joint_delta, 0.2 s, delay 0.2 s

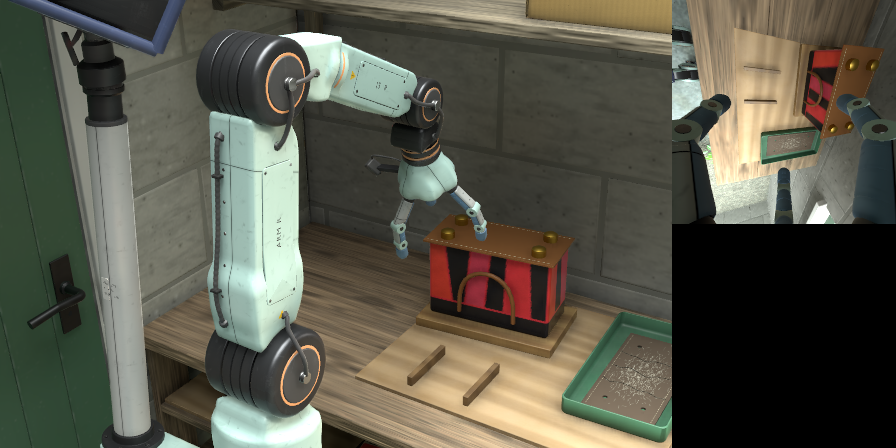R joints 2 -7 119 1 45 20, 417 -12 310, 31 0 -95, 88 -38 29, 129, tips 0 -73 146, 63 36 147, -63 36 147. Torso joints 308. Base. Camera -788 -693 990, 73 53 -44, 57 -82 -5

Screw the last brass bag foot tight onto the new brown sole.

done
